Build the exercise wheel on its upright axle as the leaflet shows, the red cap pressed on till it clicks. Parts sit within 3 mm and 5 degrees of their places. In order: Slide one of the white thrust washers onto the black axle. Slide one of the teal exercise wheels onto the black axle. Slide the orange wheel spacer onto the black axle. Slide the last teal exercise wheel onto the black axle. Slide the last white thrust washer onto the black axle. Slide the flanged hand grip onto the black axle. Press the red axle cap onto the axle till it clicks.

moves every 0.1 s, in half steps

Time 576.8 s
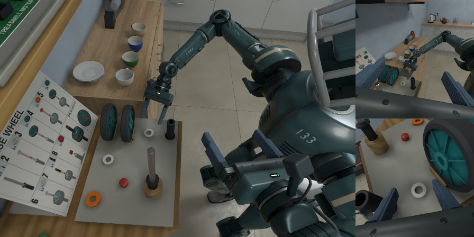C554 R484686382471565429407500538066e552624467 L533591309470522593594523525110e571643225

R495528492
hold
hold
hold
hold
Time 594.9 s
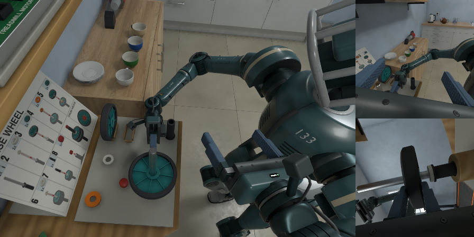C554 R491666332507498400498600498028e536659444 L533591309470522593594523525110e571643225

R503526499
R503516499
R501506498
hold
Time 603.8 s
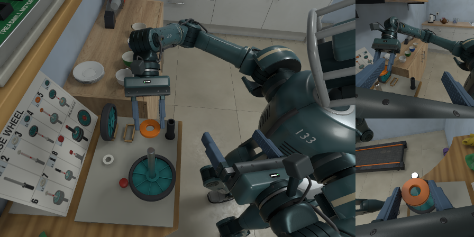C554 R491618330510563423401499487053e517616432 L533591309470522593594523525110e571643225

R501502479
R504502460
R505506447
R506510449498500499500
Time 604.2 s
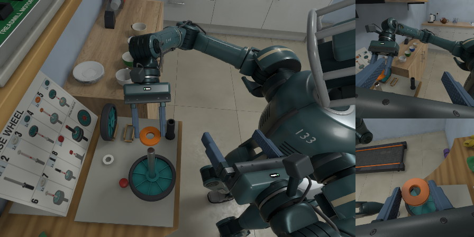C554 R491619323510563423401499487053e514615427 L533591309470522593594523525110e571643225

R504516463
R502520482
R501522494
R501522498
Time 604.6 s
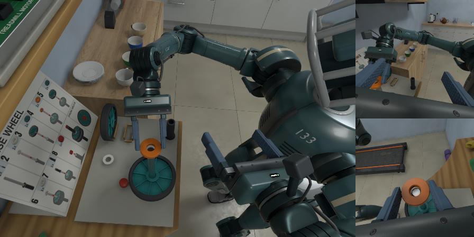C554 R492623318510562422401499487053e513617424 L533591309470522593594523525110e571643225

R500526500
R500536500
R500560500
R501580503
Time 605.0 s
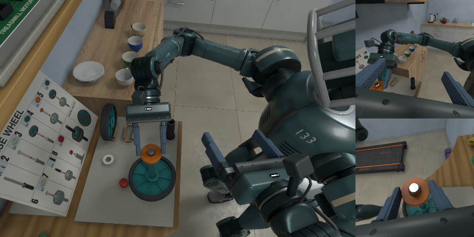C554 R492629317510562422401499487053e513621426 L533591309470522593594523525110e571643225

R502590501e506536513
R502594501e507538511
R502594501e509538512
R502590501
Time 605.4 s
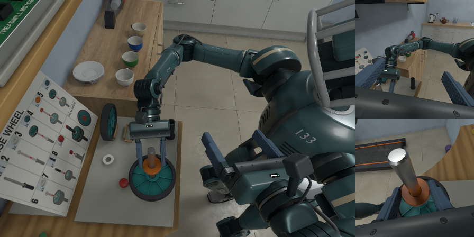C554 R492651318510562422401499487053e515630428 L533591309470522593594523525110e571643225

R502572501
R500552500
R500532500
R502522501
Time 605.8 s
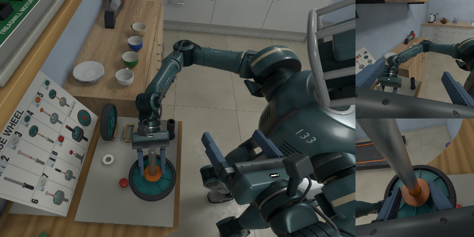C554 R492663318510562422401499487053e516635429 L533591309470522593594523525110e571643225

R500510500
hold
hold
hold
R502500501500500500514
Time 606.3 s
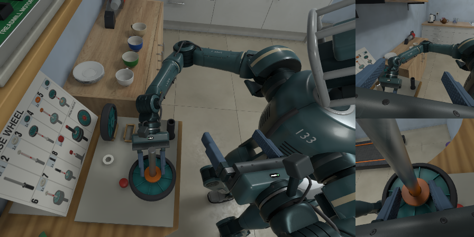C554 R492664318510562422401499487053e516636429 L533591309470522593594523525110e571643225

hold
R500500500
hold
hold
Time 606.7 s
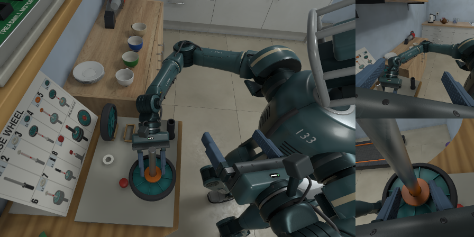C554 R492664318510562422401499487058e516636429 L533591309470522593594523525110e571643225

hold
hold
hold
R498494511500500500491
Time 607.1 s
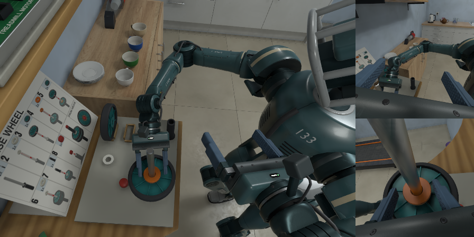C554 R492664318510562422401499487065e516636429 L533591309470522593594523525110e571643225

R495486530
R484478556503502499500
R472474579507502500500
R459472592509504501500
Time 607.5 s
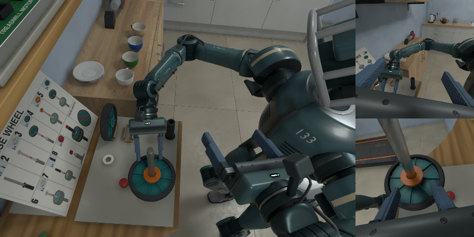C554 R488659331509565424401500488058e519633436 L533591309470522593594523525110e571643225

R449474598512506500500
R444476597514506500500
R443480596518508502500
R442482593518508502500
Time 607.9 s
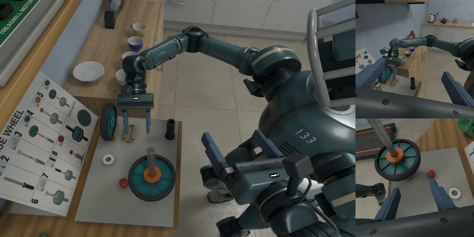C554 R476654351504572431400500494058e523629443 L533591309470522593594523525110e571643225

R439484594518508502500
R436488595518508502500e503474507
R435492596518508502500
R435496596516508501500
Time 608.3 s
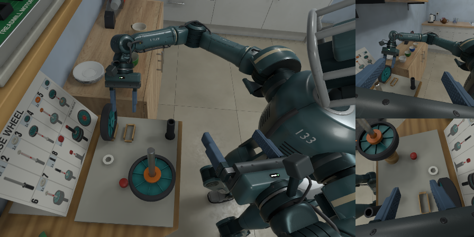C554 R462652372500580440400500499058e524624444 L533591309470522593594523525110e571643225

R435502594516508501500
R432512590516506501500
R433522585512504500500
R444534564509504501500
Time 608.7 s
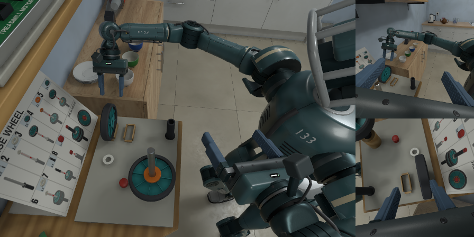C554 R448655390498585447400500503058e521622440 L533591309470522593594523525110e571643225

R465542530
R482538506502500501500
hold
hold
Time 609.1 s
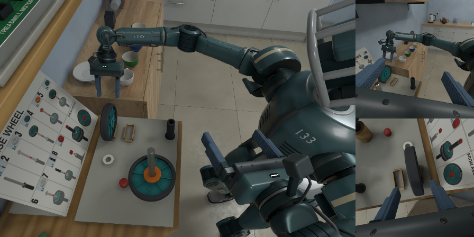C554 R445660392498586448400499504058e519624437 L533591309470522593594523525110e571643225

hold
hold
R499516490501500503500
R498530480
R500536477
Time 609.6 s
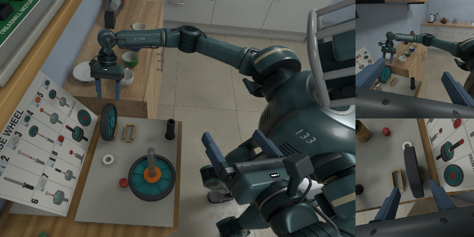C554 R445663390497586449400498504058e519625437 L533591309470522593594523525110e571643225

R500534477
R500530481
R500524486
R500514493
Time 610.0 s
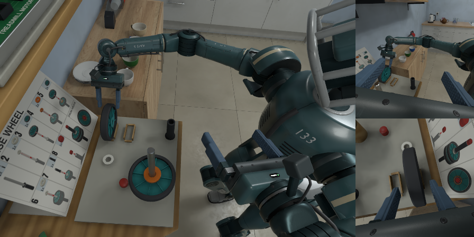C554 R445670386497586449400498504058e518628436 L533591309470522593594523525110e571643225

hold
hold
R500498500499500502460
R500500500499500502460
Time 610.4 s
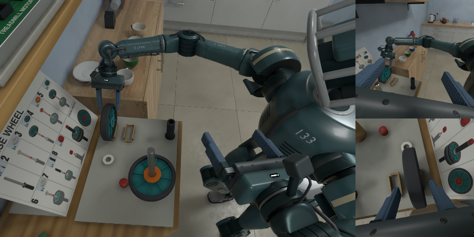C554 R445670386496586448400497504051e518629436 L533591309470522593594523525110e571643225

R500500500500502500460
R500500500500500500460
R500500500500500500462
hold
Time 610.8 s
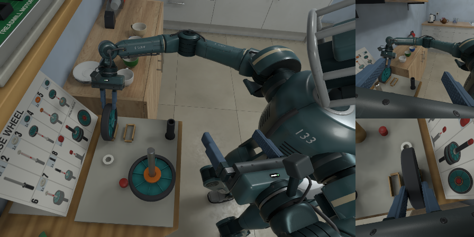C554 R445670386496586449400498504028e519629436 L533591309470522593594523525110e571643225

R500500500
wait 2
R500476500
R500450500
R500422496498500499500
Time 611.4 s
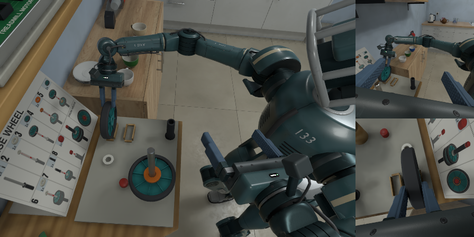C554 R445666386496586449400498504028e518627436 L533591309470522593594523525110e571643225

R504410493497504493500
R508406486489510484500
R513414480483514475500
R516426477480516471500
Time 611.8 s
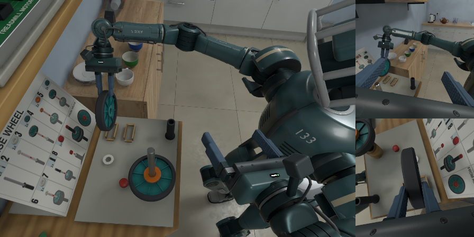C554 R447647383502582443401509510028e516620432 L533591309470522593594523525110e571643225

R520436475480516471500
R521442473480518471500
R521450473481518470500
R524454473481518470500e504494505
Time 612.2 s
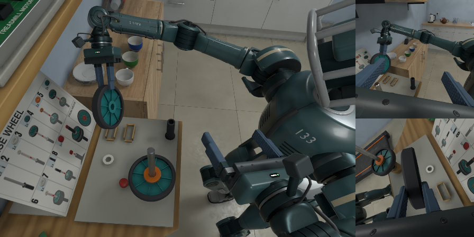C554 R451635378511572432407533519028e515617430 L533591309470522593594523525110e571643225

R524458473480516471500e507496511
R526462474480516471500
R527466472479516470500
R530470471480518468500
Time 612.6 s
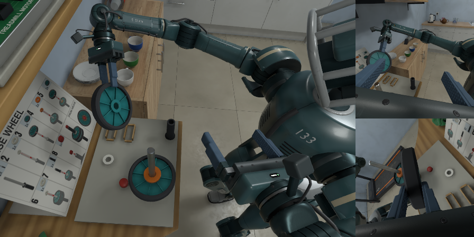C554 R457627372517558421420555523028e517618433 L533591309470522593594523525110e571643225

R532470471481518470500
R533470469480518471500
R533472469480516471500
R534476467480516468500
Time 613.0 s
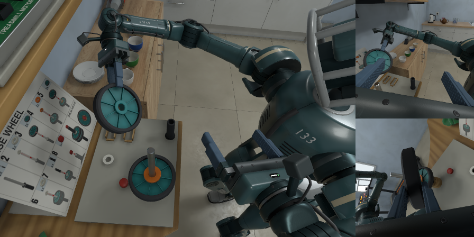C554 R464621366517543411437574524028e521622440 L533591309470522593594523525110e571643225

R537476467480516468500
R538478465480518471500
R540478462480518471500
R544480459480516471500
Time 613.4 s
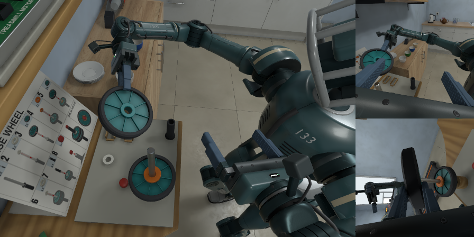C554 R472616358513527404458589519028e526625447 L533591309470522593594523525110e571643225

R546482456480516468500
R551486452480516468500
R554490447480516471500
R556498441480516471500
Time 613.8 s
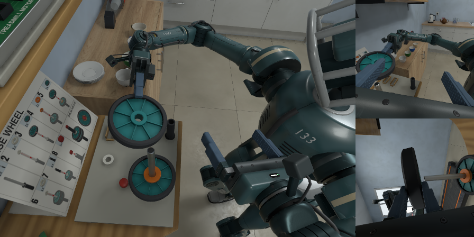C554 R483613348505511401481598510028e531628453 L533591309470522593594523525110e571643225

R555508435482516472500
R543520442486512477500
R528522459490508486500
R513514480494504494500
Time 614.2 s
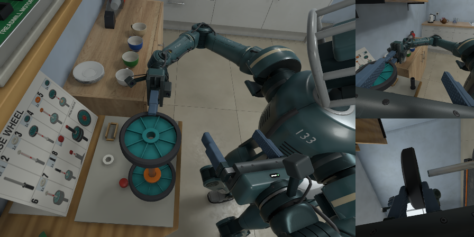C554 R492617336497500400498600500028e532631453 L533591309470522593594523525110e571643225

R504506493
hold
hold
R498506492
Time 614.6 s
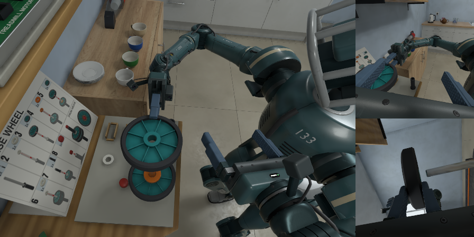C554 R493618335496500400499600500028e532632453 L533591309470522593594523525110e571643225

R498512485
R497518486500500500500
R498520496
R500522500
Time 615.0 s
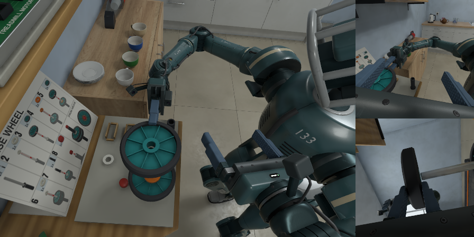C554 R492622333496500400499600500028e531633452 L533591309470522593594523525110e571643225

R502524501
R502536501
R502552501
R500576500
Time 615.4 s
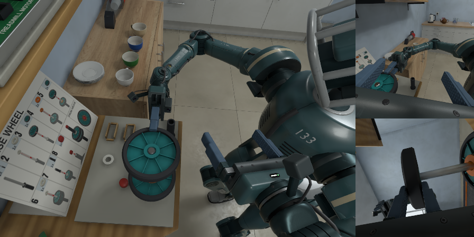C554 R492631333496500400499600500028e532638452 L533591309470522593594523525110e571643225

R500592500e512544496
R502602501
R503600499
R503584499
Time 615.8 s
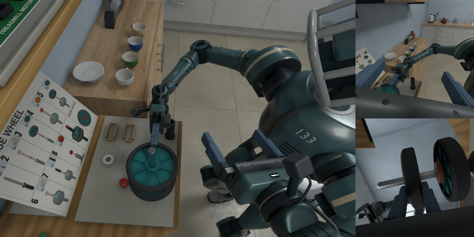C554 R492652333496500400499600500028e535648450 L533591309470522593594523525110e571643225

R502562501
R502540501
R501524498500500500500
R500510500
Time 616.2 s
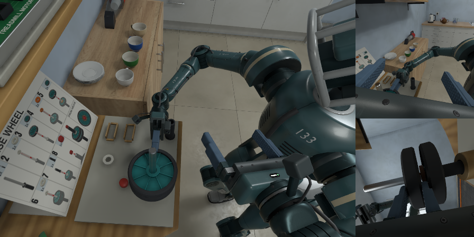C554 R492660333496500400498600500028e537654449 L533591309470522593594523525110e571643225

R500504500
hold
hold
R500498500500500500510
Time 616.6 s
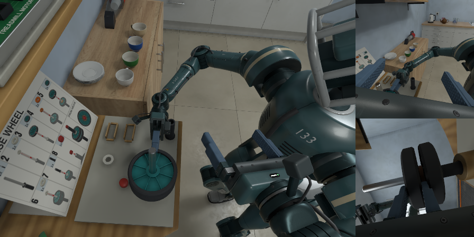C554 R492660333496500400498600500028e537654449 L533591309470522593594523525110e571643225

R500498500500500500504
R503500511
R503502530
R499500547505498503534
